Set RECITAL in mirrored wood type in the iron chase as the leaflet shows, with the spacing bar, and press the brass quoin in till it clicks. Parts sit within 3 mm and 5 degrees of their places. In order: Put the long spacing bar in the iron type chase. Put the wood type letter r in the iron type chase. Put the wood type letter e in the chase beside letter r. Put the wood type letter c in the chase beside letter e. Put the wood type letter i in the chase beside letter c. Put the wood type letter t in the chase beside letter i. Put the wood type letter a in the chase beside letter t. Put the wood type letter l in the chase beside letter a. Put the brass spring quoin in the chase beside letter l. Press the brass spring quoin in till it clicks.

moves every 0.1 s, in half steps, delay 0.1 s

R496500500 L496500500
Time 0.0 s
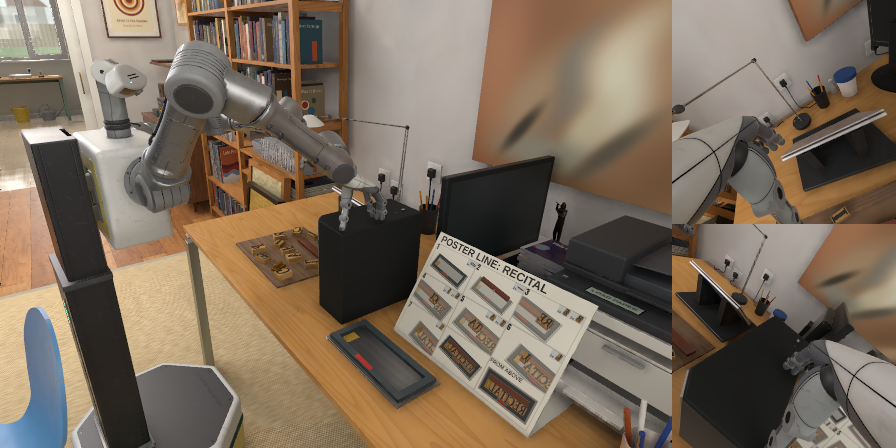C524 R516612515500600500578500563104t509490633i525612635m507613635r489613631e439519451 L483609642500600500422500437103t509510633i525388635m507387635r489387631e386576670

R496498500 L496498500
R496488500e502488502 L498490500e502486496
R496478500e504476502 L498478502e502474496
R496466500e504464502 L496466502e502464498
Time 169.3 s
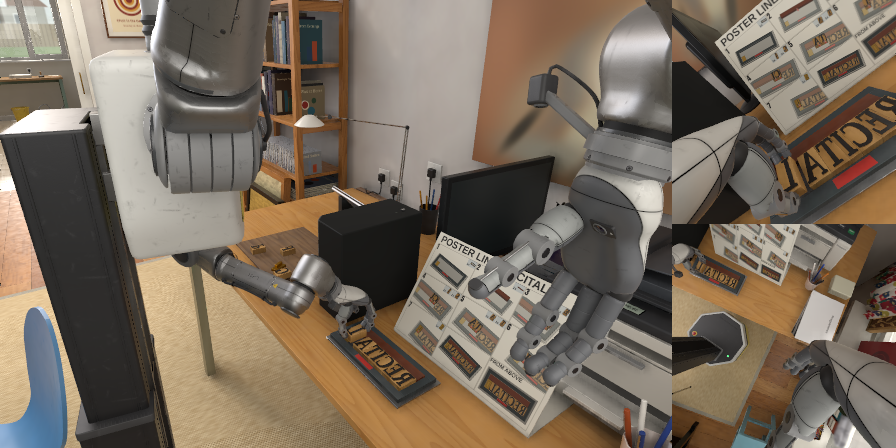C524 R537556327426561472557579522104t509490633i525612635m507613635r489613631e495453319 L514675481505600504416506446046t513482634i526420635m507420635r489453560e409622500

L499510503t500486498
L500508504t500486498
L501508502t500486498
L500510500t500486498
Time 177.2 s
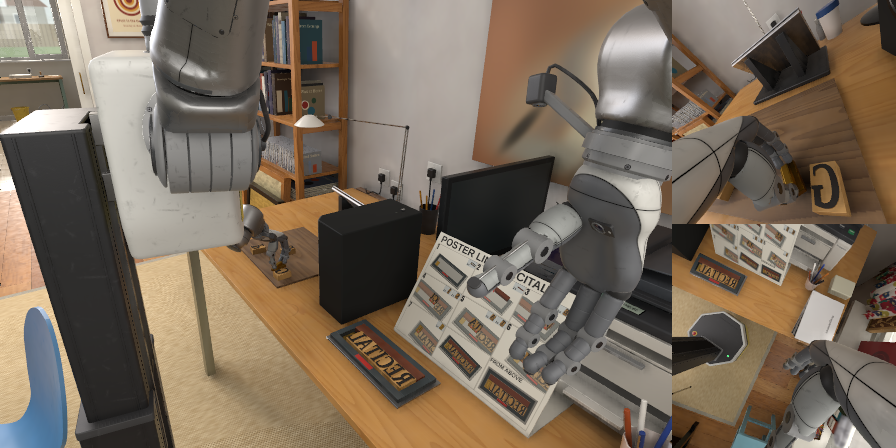C524 R537556328426561472557579522104t509490633i525612635m507613635r489613631e495453319 L452679579502600503450504413028t515472635i525428635m507427636r489457571e364588533

Li500505500
L497502499t500497499i500501499m500502499
L497498499t501492498i500502499m500505499r500500499
L497482499t501488498i499503499m500506499r500500497
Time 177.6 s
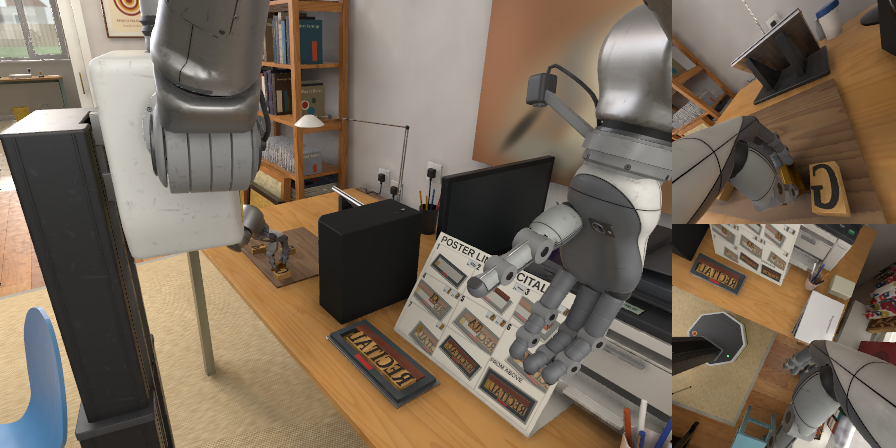C524 R537556328426561472557579522104t509490633i525612635m507613635r489613631e495453319 L452679579502600503450504413027t515472634i526431635m507427635r489457571e364588533

L499464498t501490498i499504499
L500448486500502500500t500491498m500507498r500500497
L502438470500504500500t500491498m500508498r500500497
L503450441500508500500t500490498m500509497r500500497
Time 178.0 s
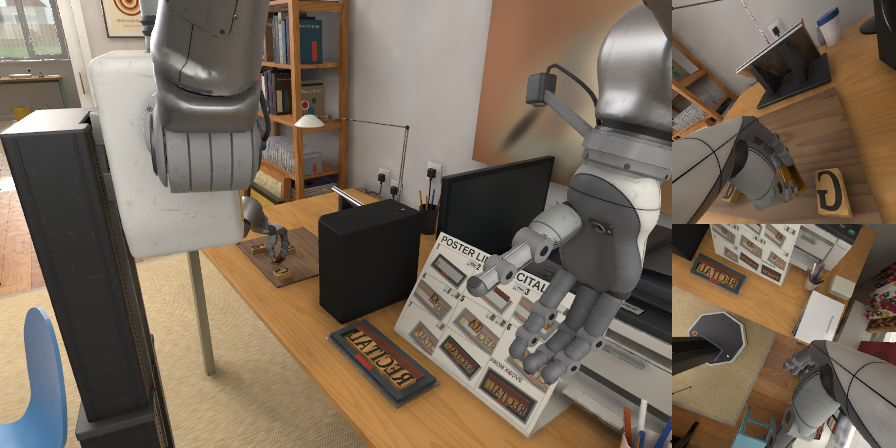C524 R537556328426561472557579522104t509490633i525612635m507613635r489613631e495453319 L452670577502600503449504414024t515470634i525433634m507426636r489456568e362584535

L507470415500512500500t500489497m500510497r500500497e479486490
L512484400500512500500t500488497r500499497e485500481
L514492396498512501500t500487496i500503499m499511496r500499497e489510476
L516496395498514501500t500487497r500499497e493520471
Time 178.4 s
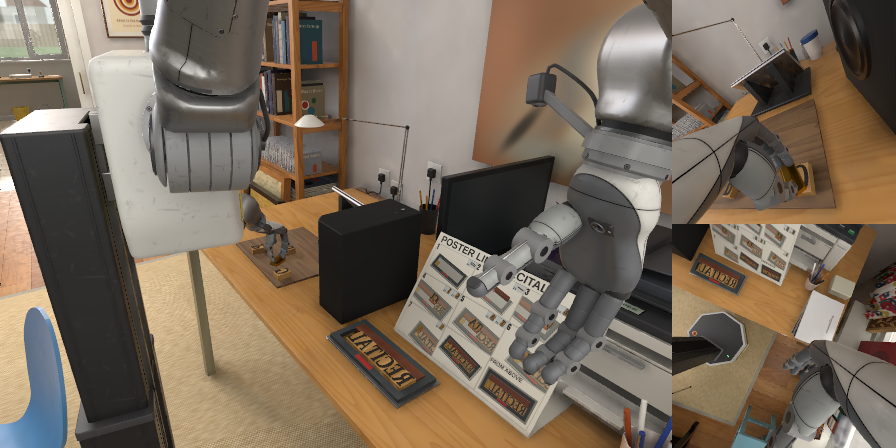C524 R537556328426561472557579522104t509490633i525612635m507613635r489613631e495453319 L454663559502600503443504418023t515470634i525433634m507427636r489456564e357581532

L520496397500514500500t500488497i500502500e497526469
L524496397500512500500t500488497r500499498e506530468
L527498397499510498500t500488497e512536466
L531502400497510499500t500488497m500512496r499498499e517542463
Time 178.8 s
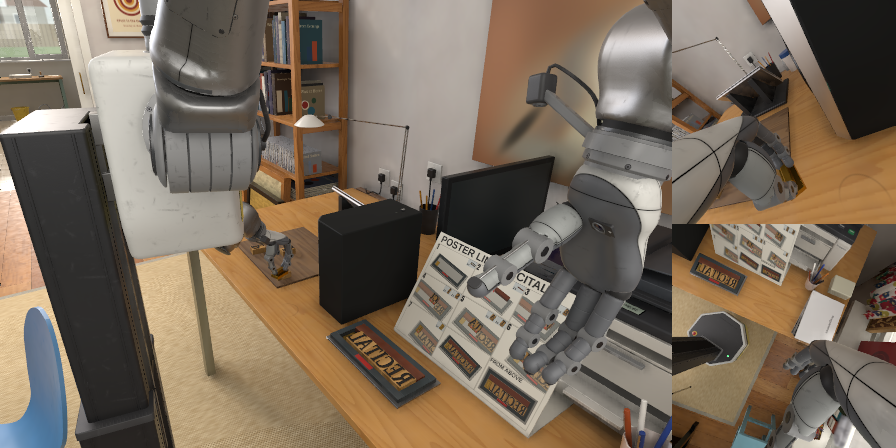C524 R537556328426561472557579522104t509490633i525612635m507613635r489613631e495453319 L459662537502600503436504424022t515469634i525435634m506427636r489455561e357587524

L534502400498510501500t500488497e523546462
L536502401498510501500t499488497e531546459
L540504403499508498500t499488497e534548457
L544506405499510498500t499488497i500499500e540550455
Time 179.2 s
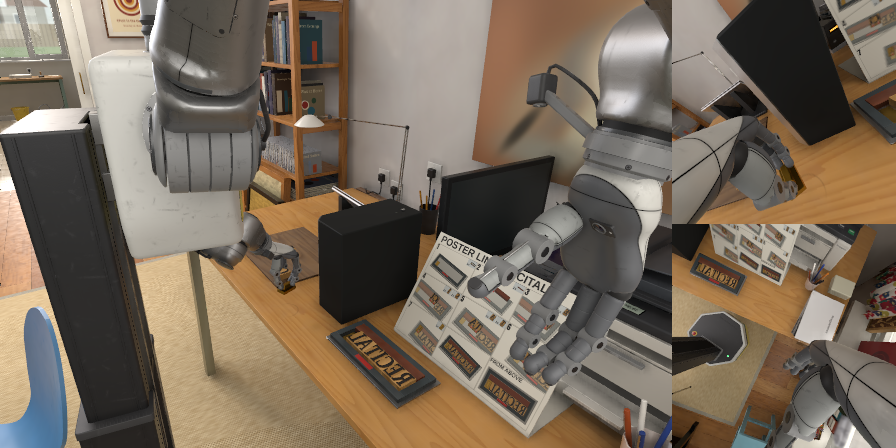C524 R537556328426561472557579522104t509490633i525612635m507613635r489613631e495453319 L468662513502600503430504429022t515469634i525435634m506427636r488453560e364600513

L548506408498510501500t499488497e548550455
L552506410498510501500t499488497m500512495e554548458
L556508412497512499500t499488497e559546458
L560508416497514499500t499488497e564546459
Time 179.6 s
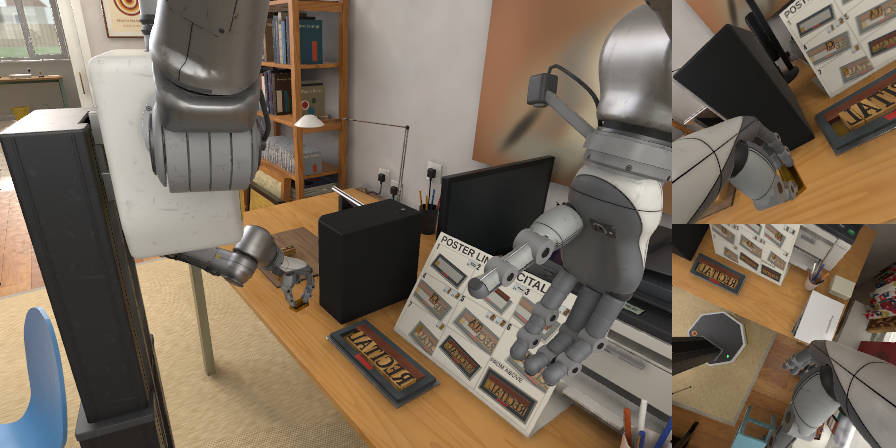C524 R537556328426561472557579522104t509490633i525612635m507613635r489613631e495453319 L478663495502600503425504434022t515469634i525434634m506427636r488453560e372608505

L565508420500512500500t499488497m500511496e571542462
L575506431499512498500t499488497e579538468
L582506446497514499500t498488497e586534478
L586506483497512499500t498488496e585526500
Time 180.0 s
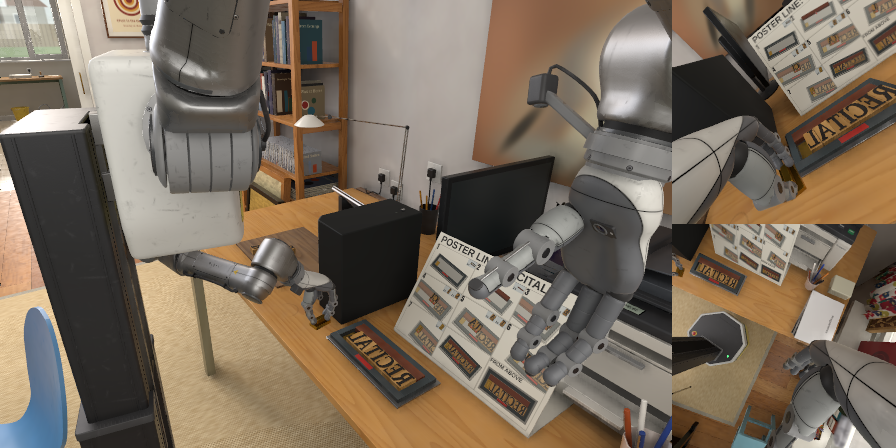C524 R537556327426561472557579522104t509490633i525612635m507613635r489613631e495453319 L495665478503600502419504442022t515469634i525434634m506427636r488453560e392620496

L583508523499510498500t498488496m500512495e579516523
L562518548499506498500t498488496e553504535
L535528551t498488497
L514532534t498487497
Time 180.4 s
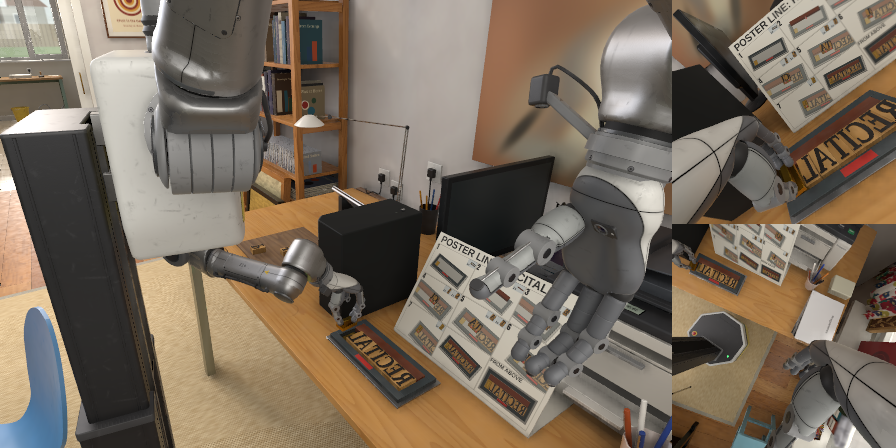C524 R537556328426561472557579522104t509490633i525612635m507613635r489613631e495453319 L509668484502600502416503446022t515470634i525434634m506427635r488453560e403622500

L502530515t498487497m500511496
L498520504t498487497
Lt498487497
Lt498487497
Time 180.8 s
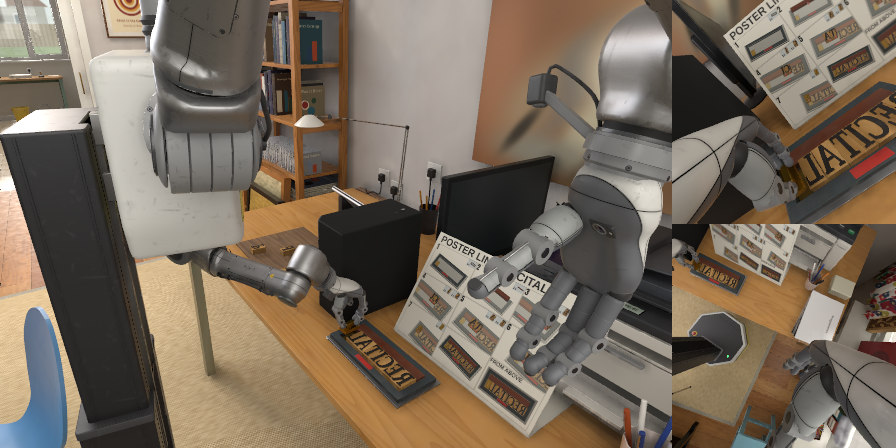C524 R537556327426561472557579522104t509490633i525612635m507613635r489613631e495453319 L510673486503600502416504446023t515470634i525434634m507427635r488453560e404621501

Lt497487497
Lt497487497
Lt497487497
Lt497487497
Lt497487496
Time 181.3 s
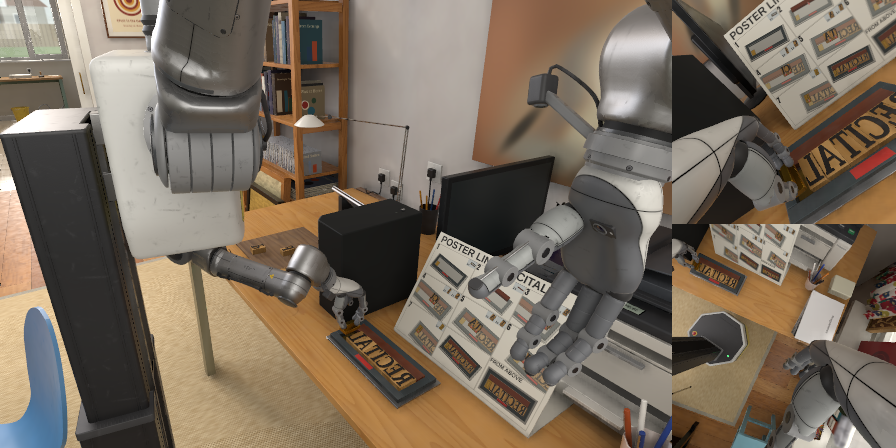C524 R537556328426561472557579522104t509490633i525612635m507613635r489613631e495453319 L510673487503600502416504446023t515470634i525434634m507427635r488453560e404621501

Lt497487496
Lt497487496
Lt497488497
L497502502t497488497
Lt497488497
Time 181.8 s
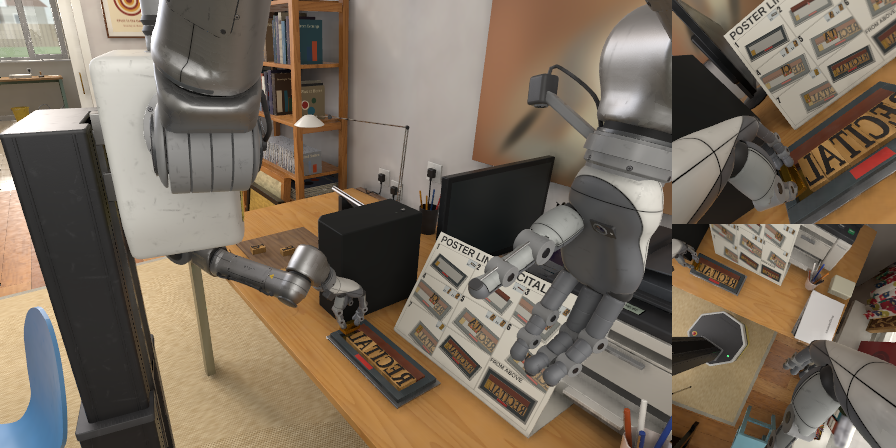C524 R537556328426561472557579522104t509490633i525612635m507613635r489613631e495453319 L510673487503600502416504446023t515470634i525434634m507427635r488453560e404621502

Lt497487497
Lt497487497
Lt496487497
L498502501500504500500t496487496
L498502497500514500500t496487496
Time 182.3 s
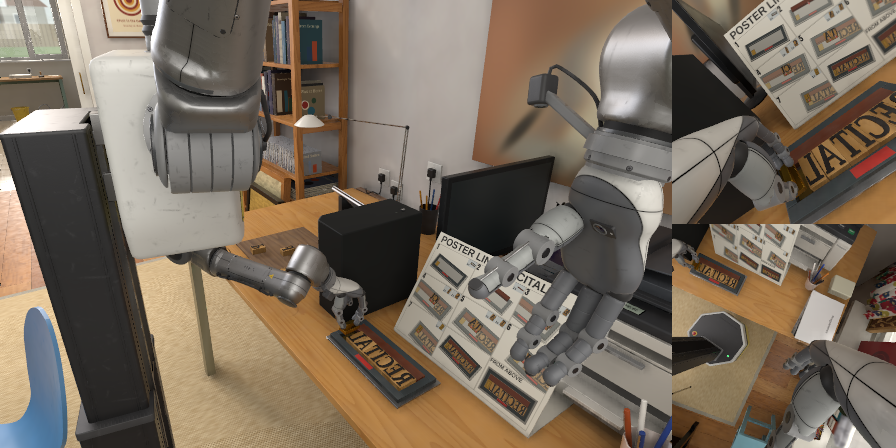C524 R537556327426561472557579522104t509490633i525612635m507613635r489613631e495453319 L510673487503600502416504446023t515470634i525434634m507427635r488453560e404621502

L498506497500514500500t496487496
L499514498500508500500t496488497
L499516498t496488497
L501512497t496488497
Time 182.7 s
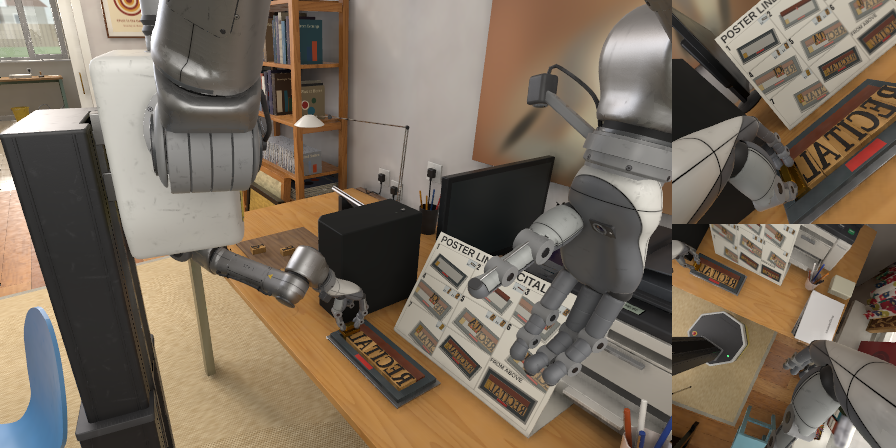C524 R537556328426561472557579522104t509490633i525612635m507613635r489613631e495453319 L510675486503600502412503453023t515470634i525434634m507427635r488453560e404621504

L502508496t496487497
L503504498t496487497
L503504498t496487497
L502508499t496487496
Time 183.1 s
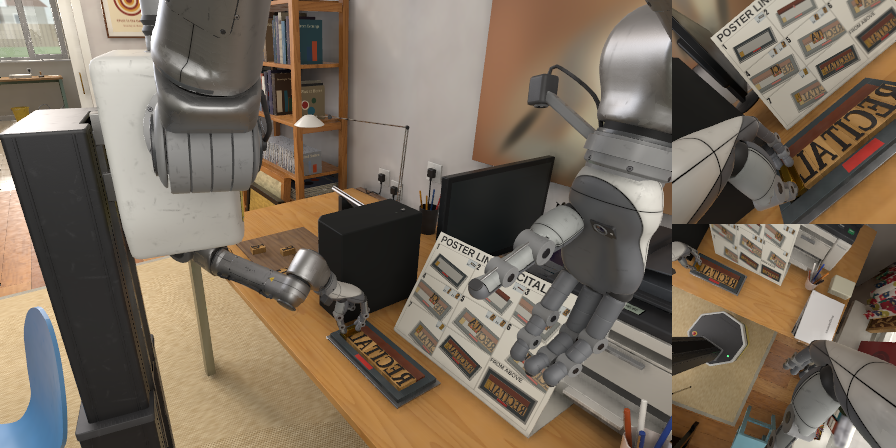C524 R537556327426561472557579522104t509490633i525612635m507613635r489613631e495453319 L511676485503600502412503453023t515470634i525434634m507427635r488453560e405621504

L498510501t496487496
L497512502t496487496
L496512500t495487497
Lt495487497i500499501
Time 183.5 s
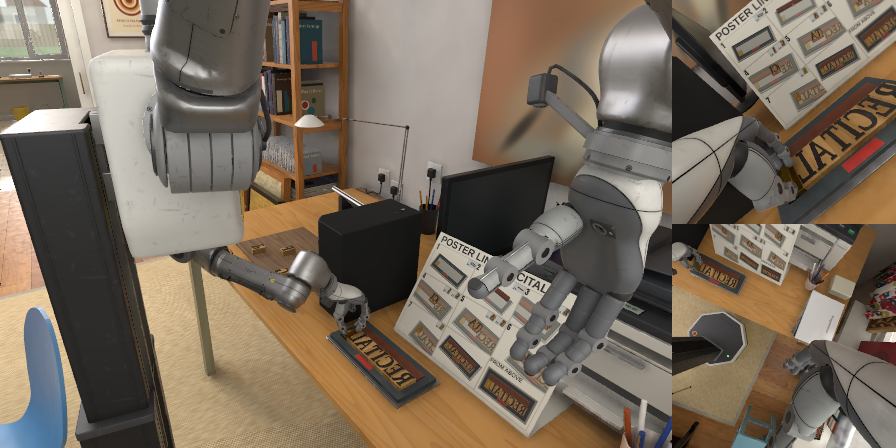C524 R537556327426561472557579522104t509490633i525612635m507613635r489613631e495453319 L511677485504600502412504453023t515470634i525435634m507428635r488453560e405621503

Lt495487497
Lt495487497
Lt495487497
L496512500t497493498m500506498
L496514500t500500499i500499500m500500501
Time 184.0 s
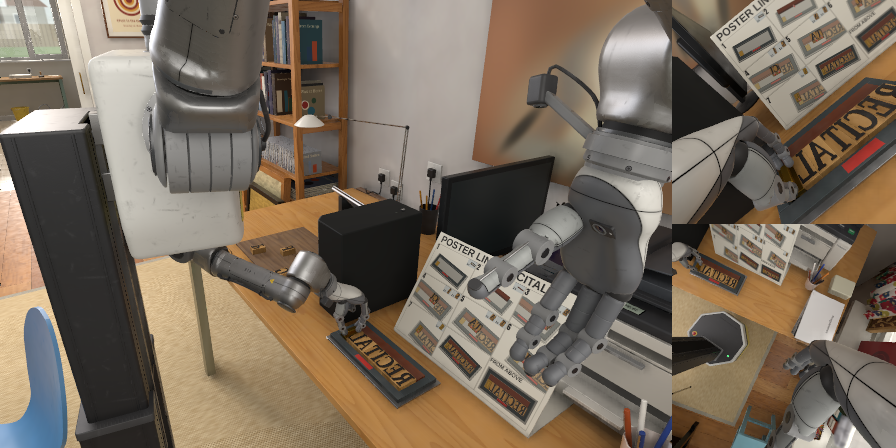C524 R537556327426561472557579522104t509490633i525612635m507613635r489613631e495453319 L511677485504600502412504453023t515470635i525435634m507428635r488453560e405621503

Lt500501500m500499500
Li500498500
Lt500501500m500499499
Li500497501m500498500
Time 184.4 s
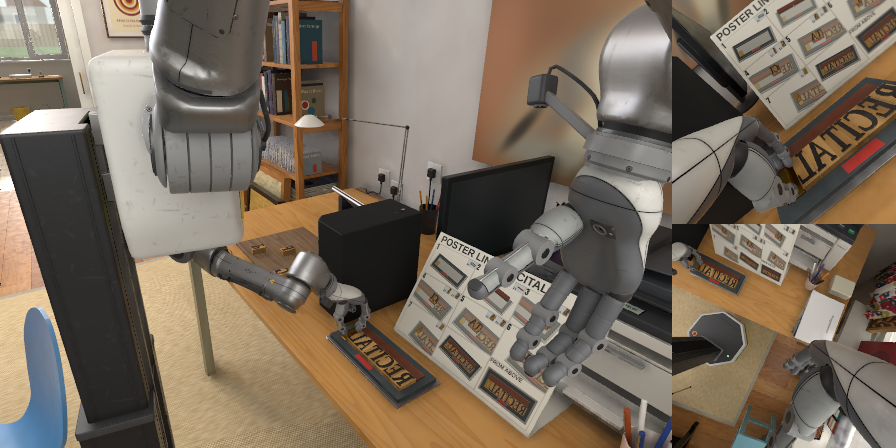C524 R537556327426561472557579522104t509490633i525612635m507613635r489613631e495453319 L512677485504600502412504453025t515472634i525435633m507426635r488453560e405621503

L497506502t499505500i501492502m500495500e505500508
L499494506499498503500i501487502r500502505
L510490512498494504500t500503500i501484502m500498500r500501505
L527492521496490505500i500491501r501501506
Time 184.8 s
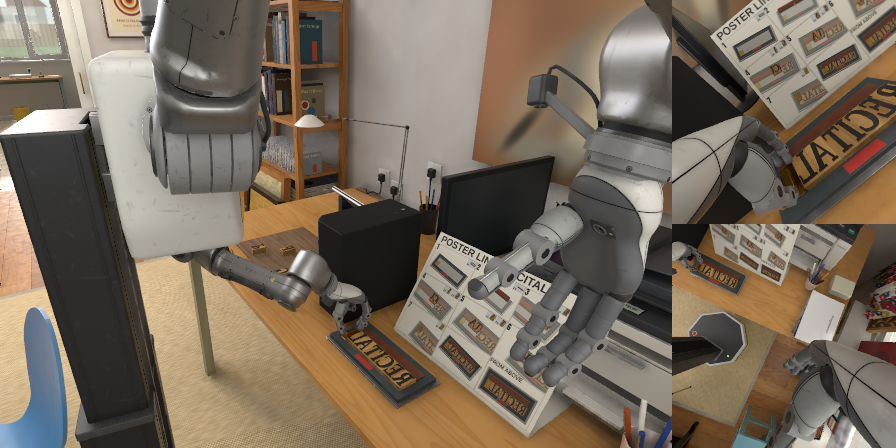C524 R537556327426561472557579522104t509490633i525612635m507613635r489613631e495453319 L512676486503600501413503452036t514476634i526425635m507422635r489454563e405621504

L527502521499490506500t500499500i500499500m500501500r501501506
L517512515499492503500i500503500
L507516507r500502504
L499518503500498500500r500501502
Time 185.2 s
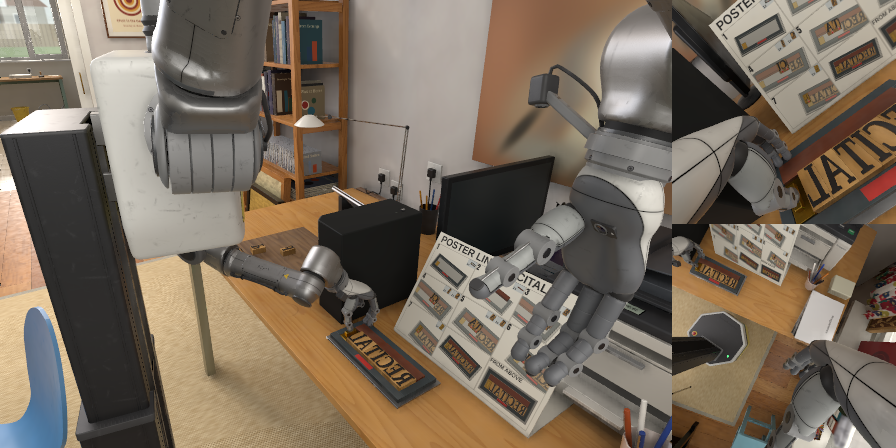C524 R537556327426561472557579522104t509490633i525612635m507613635r489613631e494453319 L517676489500600500416500446039t514478635i526422635m507423635r489456570e411622503

L498520504
L497524502t501496500
L497526502
Lt501495500
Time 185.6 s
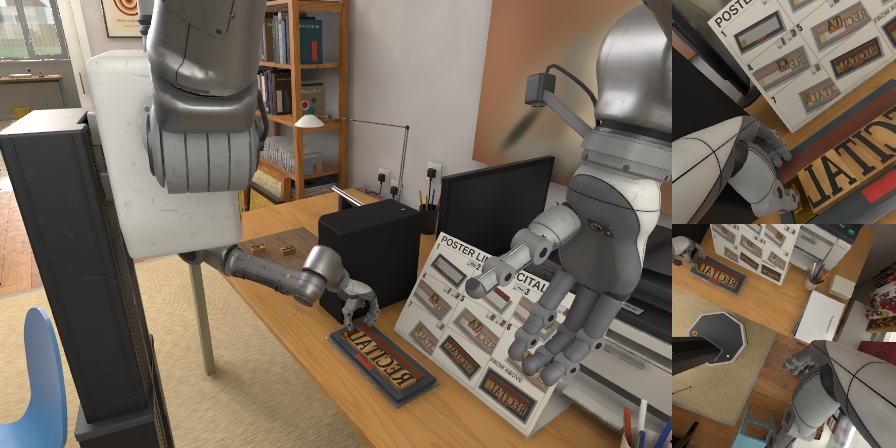C524 R536556327426561472557579522104t509490633i525612635m507613635r489613631e495453319 L517677489499600499416499446039t514479634i526423635m507423635r489457571e412622503

Lt501494499
hold
Lt501493500
L497518502
L497506502t501492500
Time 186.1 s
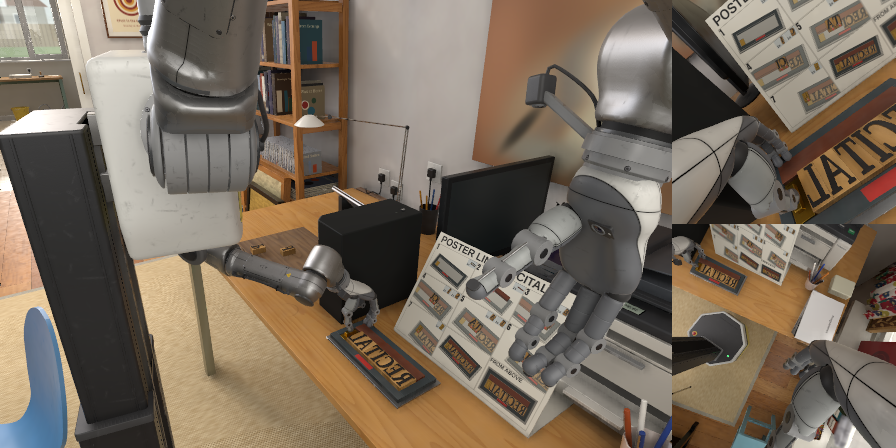C524 R536556327426561472557579522104t509490633i525612635m507613635r489613631e495453319 L517677489498600499416498446039t514478634i526423635m507423635r489457571e412622503

L490498499t501492500e489498502
L480494491
L470496486t500501500
L469504484t499504500
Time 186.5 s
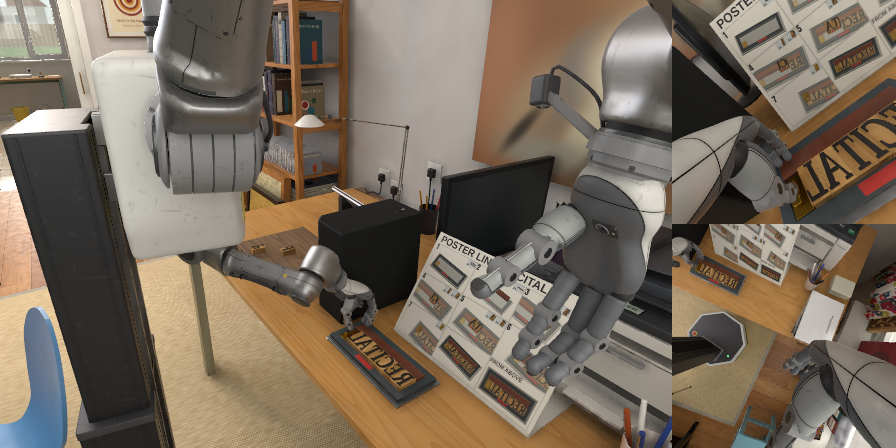C524 R537556328426561472557579522104t509490633i525612635m507613635r489613631e494453319 L514676488499600500416499446032t515471634i526423635m507423635r489457571e409622502

L476512489
L488520496t500503500
L498520501
hold
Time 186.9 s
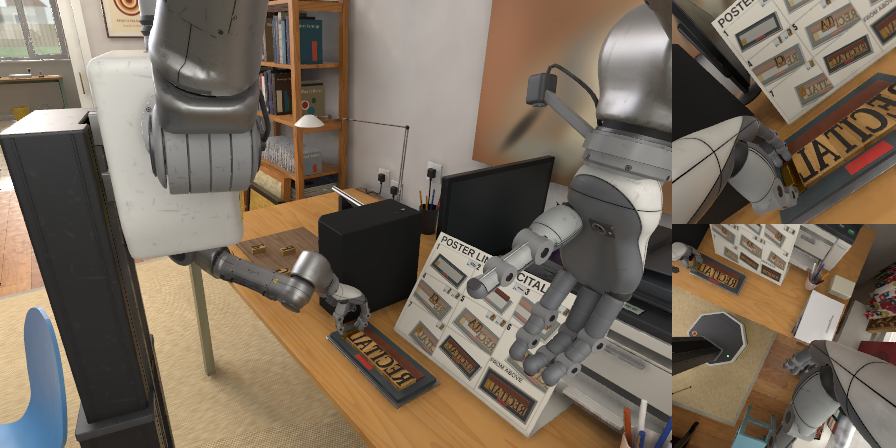C524 R536556327426561472557579522104t509490633i525612635m507613635r489613631e494453319 L511678486500600500416500446036t514475634i525423635m507423635r489457571e406622501

hold
hold
Li501498501
Li501497501
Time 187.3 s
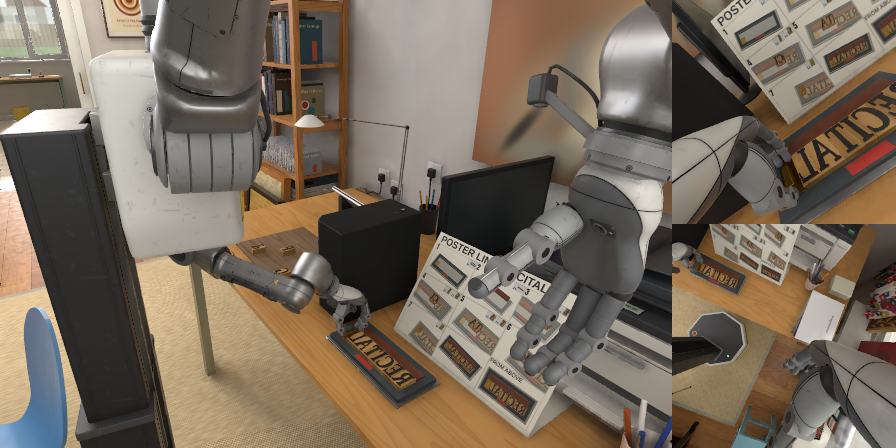C524 R537556328426561472557579522104t509490633i525612635m507613635r489613631e495453319 L511679487500600500416500446036t514476634i525424635m507423635r489457571e406622501

hold
Lt501497500i501502500m500503500
Lt501495500i501504500m500505500
Li500504500m500505500
Lt500501500i500505500m500505500
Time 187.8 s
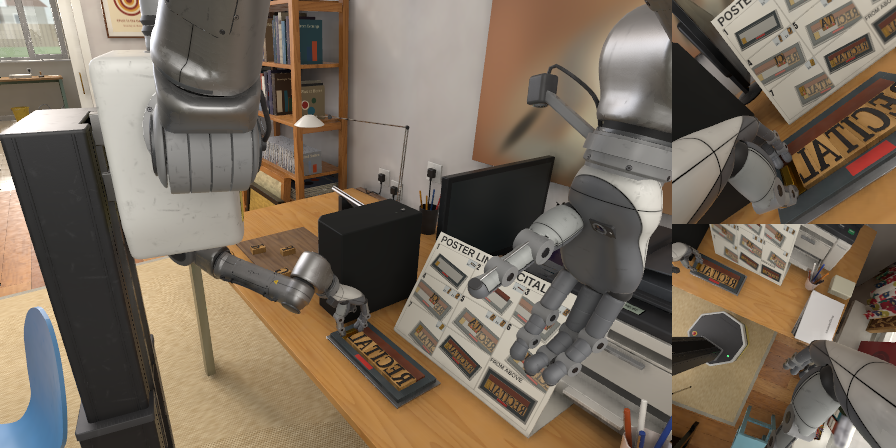C524 R537556328426561472557579522104t509490633i525612635m507613635r489613631e495453319 L511679487500600500416501445031t515474634i525426636m507428635r489457571e406622501

Li500505500m500505500
Li501505500m500501500
Li501505500m500500499
Li500506500
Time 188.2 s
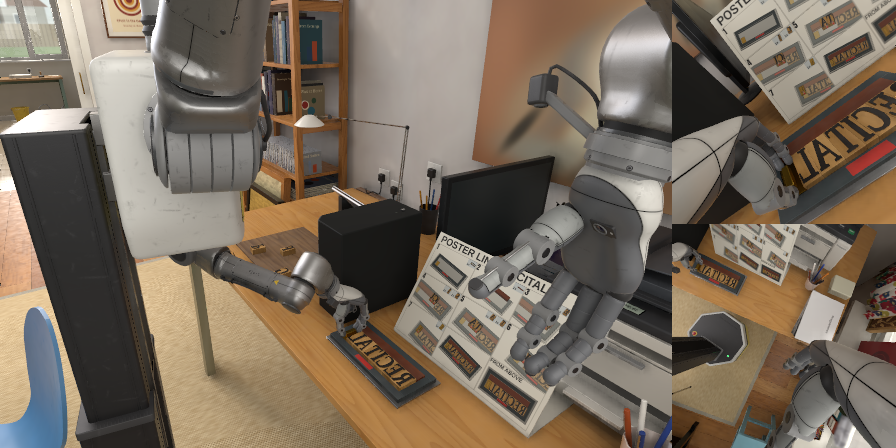C524 R537556328426561472557579522104t509490633i525612635m507613635r489613631e495453319 L511679487500600500416500445029t514475634i526431636m507428636r489457571e406622501

Li500506500
Lt500495500i500502499m500503500r500500499
Lt500495499i500502498r500500497
Lt500494499i500503498m500504499
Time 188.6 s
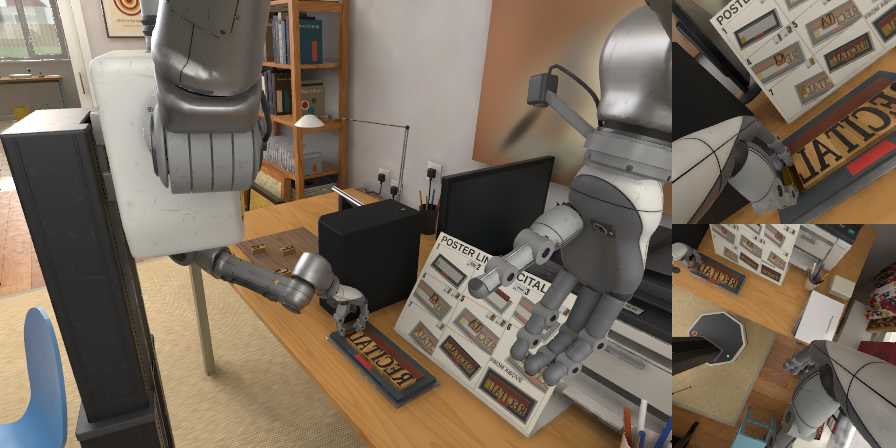C524 R537556328426561472557579522104t509490633i525612635m507613635r489613631e495453319 L511679487500600500416500445027t515474634i526433636m507429636r489457571e406622501

L497498499t500495499m500504499r500500497
L499496498r500499497
L499496498
L499496498t500496499
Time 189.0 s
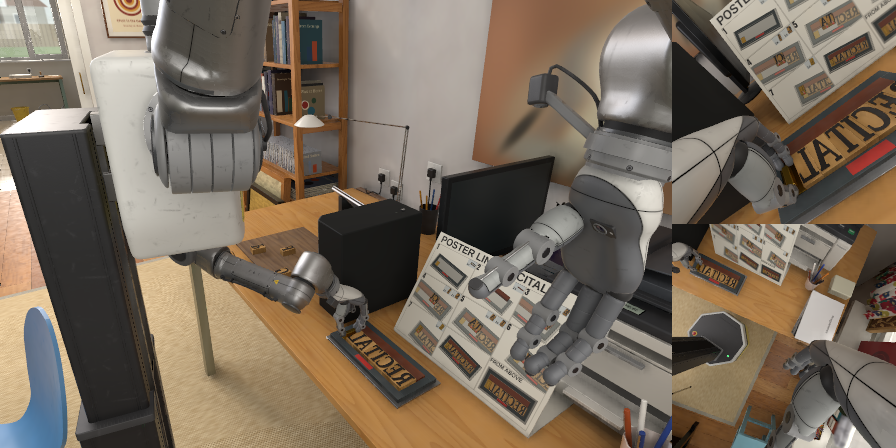C524 R537556328426561472557579522104t509490633i525612635m507613635r489613631e495453319 L511679487500600500416500445026t515473634i526433635m507429636r489456566e406622501

L499496498
hold
Lt500497500i500501500m500505498
Lt500497500
Lt500497500
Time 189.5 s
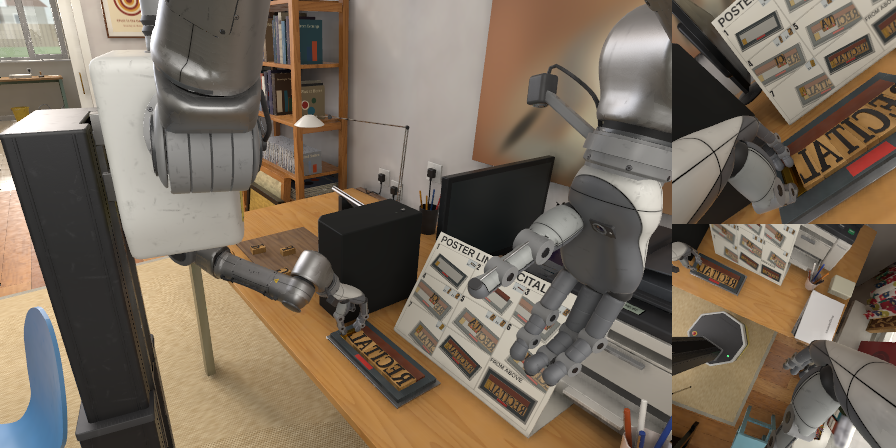C524 R537556328426561472557579522104t509490633i525612635m507613635r489613631e495453319 L511678487500600500416500446024t515472634i525435635m507429636r489456566e406622501

Lt499497499
Lt499497499
Lt500499500m500502499
L497504499t500500501m500500501
Lt500501500i500499500m500499500
Lt500501500m500499500
Lt500501500i500498500m500499500
Lt500502500i500498500m500499500
L499496498t499505500i500493500m500494500
L497480499t499507500i501485501m500491500r500501503
L498462501t499504500i501483501r500501504
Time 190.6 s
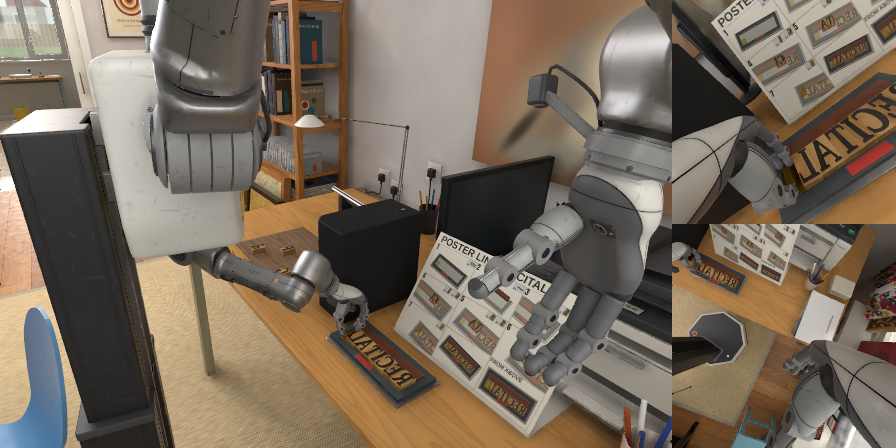C524 R537556328426561472557579522104t509490633i525612635m507613635r489613631e495453319 L511678486500600500416500446029t514475634i525432635m507426636r489456566e406622501

L498450501t500501500i500491500m500497500r500501504e505498508
L496442493i500499500e509500506
L492440484i500503500m500501500r500500502
L490442473
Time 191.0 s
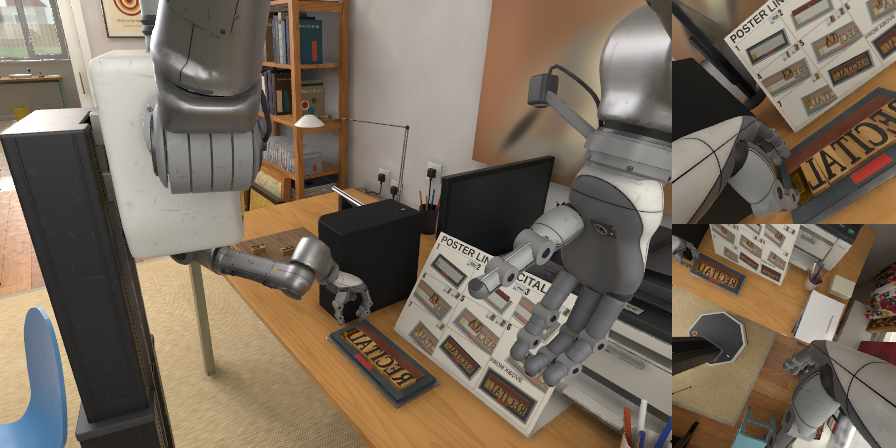C524 R537556327426561472557579522104t509490633i525612635m507613635r489613631e495453319 L511667486500600500416500446044t514478634i526418635m507419636r489457570e406622502

L487444461
L484448453
L484452453
L484462460e513504475
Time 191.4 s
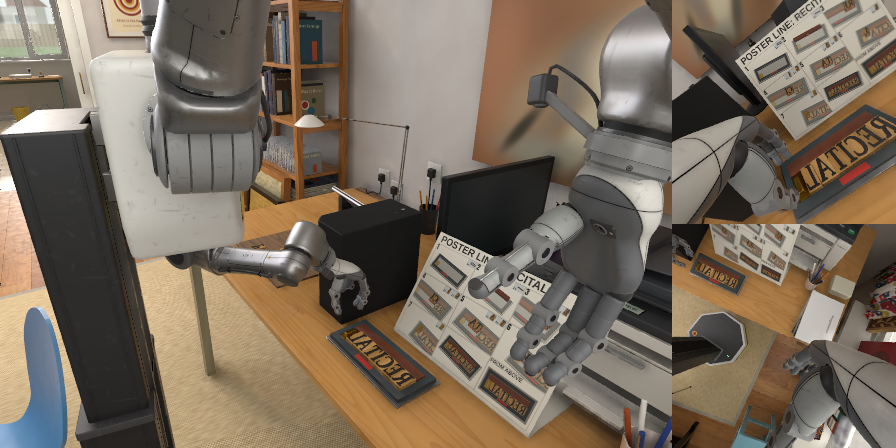C524 R537556327426561472557579522104t509490633i525612635m507613635r489613631e495453319 L508655478500600500416500446042t514478634i526420635m507420636r489457572e407623496

L490474473
L493486485
L496496493
hold
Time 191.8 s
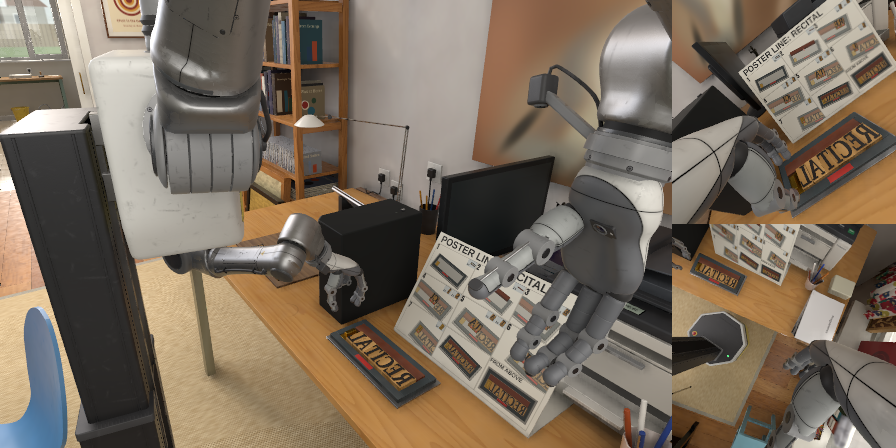C524 R537556328426561472557579522104t509490633i525612635m507613635r489613631e495453319 L506648471500600500416500446042t514478634i526420635m507420636r489457572e408623492

hold
hold
hold
hold
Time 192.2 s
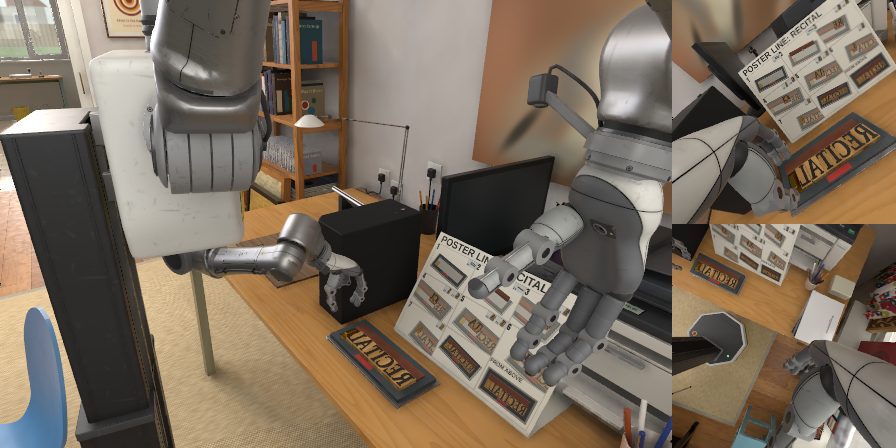C524 R537556327426561472557579522104t509490633i525612635m507613635r489613631e495453319 L506648471500600500416500446042t514478634i526420635m507420636r489457572e408623492

hold
hold
hold
hold
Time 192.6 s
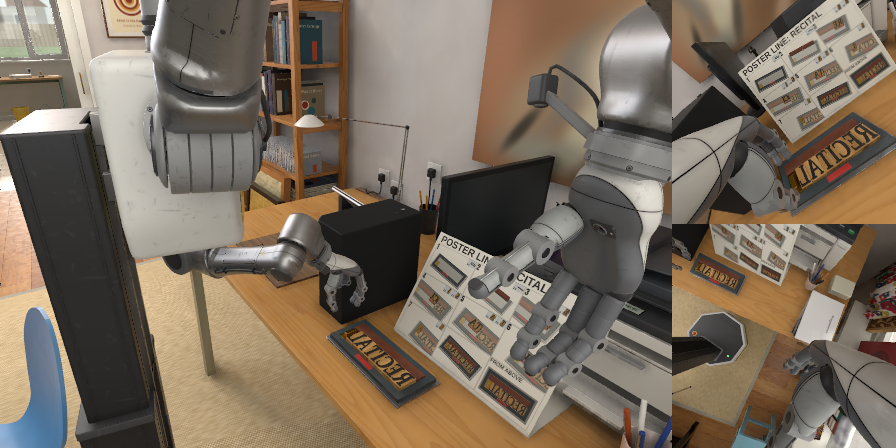C524 R537556327426561472557579522104t509490633i525612635m507613635r489613631e495453319 L506648471500600500416500446042t514478634i526420635m507420636r489457572e408623492

done
